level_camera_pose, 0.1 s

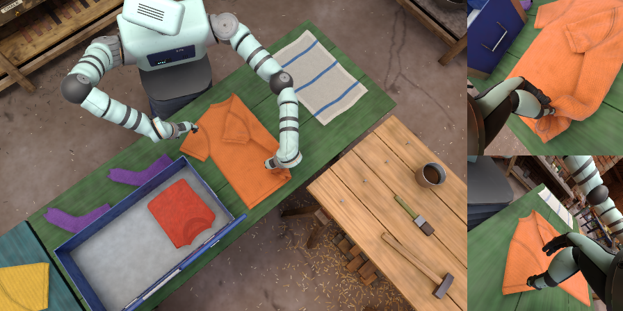R -167 1343 529, 0 100 0, 89 0 46, 55, tips 13 5 105, 18 73 106, 4 73 106. L 203 1400 430, 39 87 30, 84 -47 28, 0, tips 13 -33 105, 18 -42 106, 3 -40 105. Base. Camera 1470, 2 95 31, 100 -2 0
R458836382500600500589500546055t500500500i500500500m500500500 L551850357539587530584453528000t500500500i500500500m500500500 B500500500

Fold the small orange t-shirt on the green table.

R458836382500600500589500546056 L553848359534590527585458533000t505461475i495528483m502512493
